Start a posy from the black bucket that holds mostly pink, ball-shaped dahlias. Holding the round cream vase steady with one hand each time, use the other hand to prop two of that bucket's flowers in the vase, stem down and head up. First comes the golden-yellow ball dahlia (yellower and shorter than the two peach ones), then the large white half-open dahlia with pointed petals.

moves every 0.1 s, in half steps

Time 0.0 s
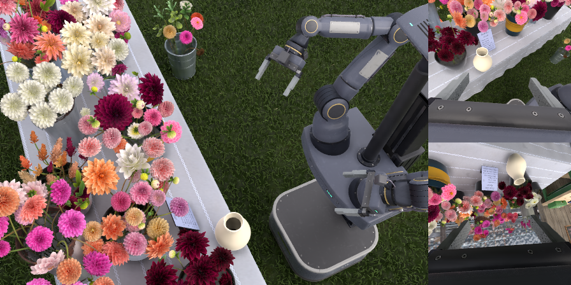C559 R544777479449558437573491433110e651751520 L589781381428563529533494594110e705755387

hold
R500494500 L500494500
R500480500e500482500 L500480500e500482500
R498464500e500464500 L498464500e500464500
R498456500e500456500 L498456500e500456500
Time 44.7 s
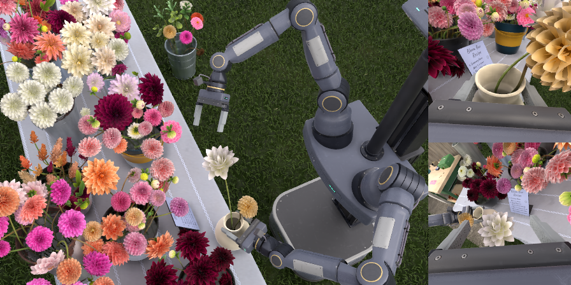C559 R489804453479559422427544553109e568734522 L508857388426525562564500577073e611800323

hold
hold
hold
hold
hold
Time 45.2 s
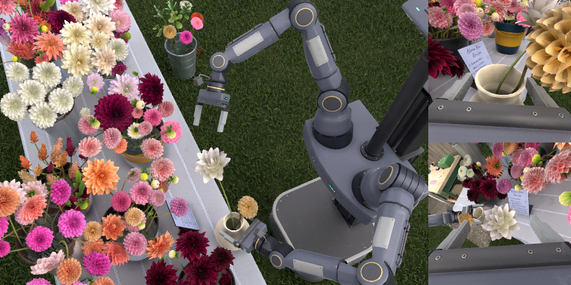C559 R489804453479559422427544553109e568734522 L508857388426525562564500577105e611800323

hold
hold
hold
hold
L506498499
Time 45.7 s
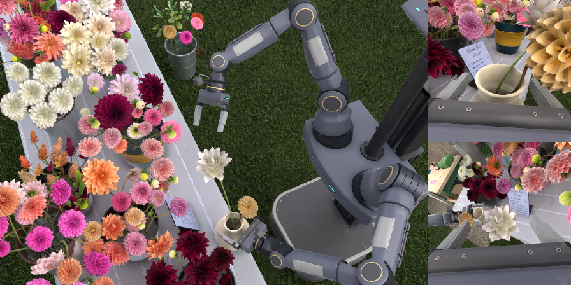C559 R489804453479559422427544553109e568734522 L508857388426525562564500577110e611800323

L519498488
L533496474
L544494466
L550492462
L552488461
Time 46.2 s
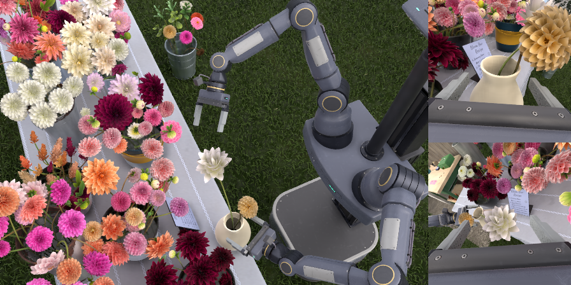C559 R489804453479559422427544552109e568734522 L515857382425525562564500577110e619796320

L550482462
L552468461
L550456464
L541460469
L528470478
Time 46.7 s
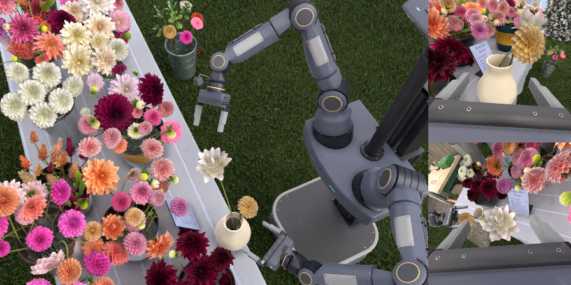C559 R489804453479559422427544552109e568734522 L530848370425525562564500577110e631783318

L515482490
hold
hold
hold
hold
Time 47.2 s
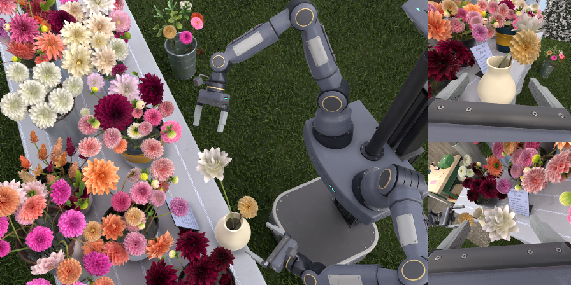C559 R489804453479559422427544552109e568734522 L531846369426525562564500577110e633780319

hold
hold
hold
hold
hold
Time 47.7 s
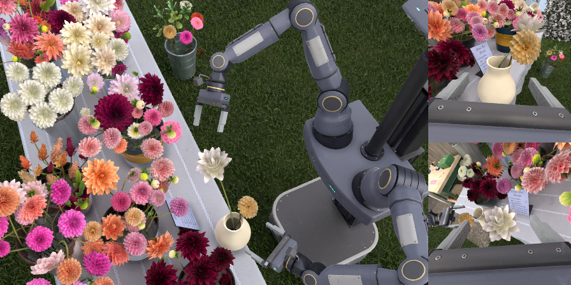C559 R489804453479559422427544553109e568734522 L531846369426525562564500577110e633780319

hold
hold
hold
hold
hold
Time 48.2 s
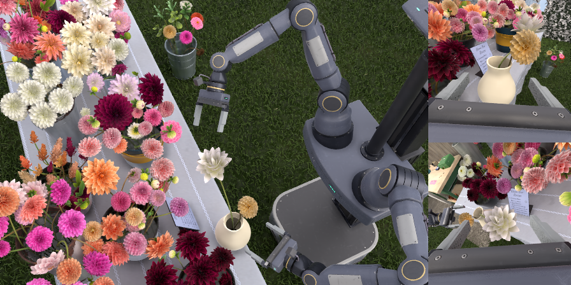C559 R489804453479559422427544553109e568734522 L531846369426525562564500577110e633780319

hold
hold
hold
hold
hold
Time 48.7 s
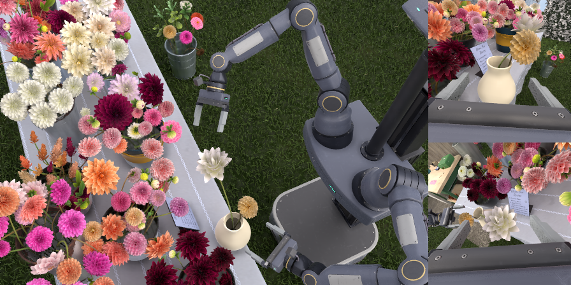C559 R489804453479559422427544553109e568734522 L531846369426525562564500577110e633780319

hold
hold
hold
hold
hold
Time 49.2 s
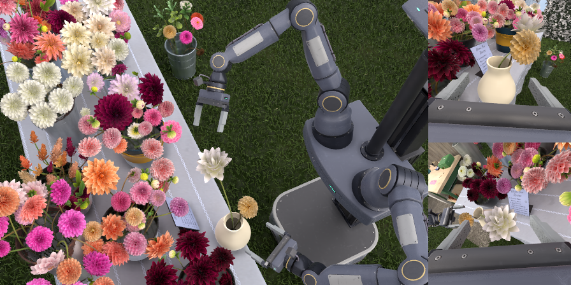C559 R489804453479559422427544553109e568734522 L531846369426525562564500577110e633780319

hold
hold
hold
hold
hold
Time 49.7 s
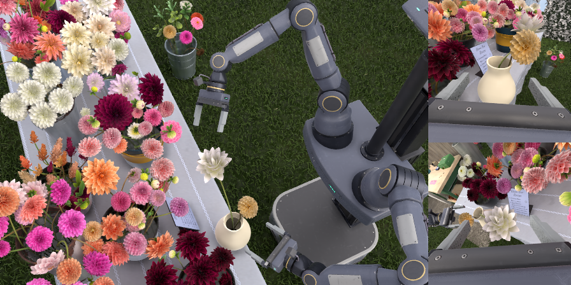C559 R489804453479559422427544553109e568734522 L531846369426525562564500577110e633780319

hold
hold
hold
hold
hold
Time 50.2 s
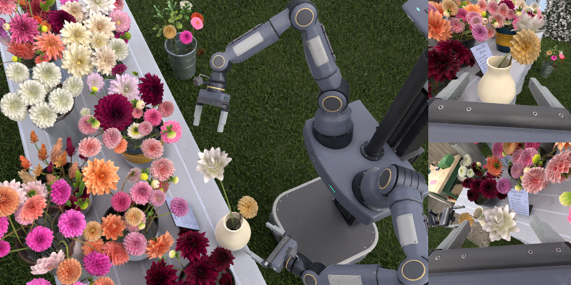C559 R489804453479559422427544553109e568734522 L531846369426525562564500577110e633780319

hold
hold
hold
hold
hold
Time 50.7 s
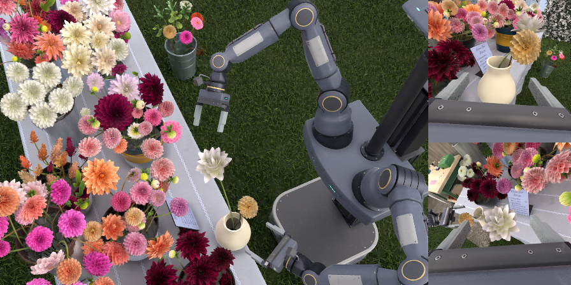C559 R489804453479559422427544553109e568734522 L531846369426525562564500577110e633780319

done
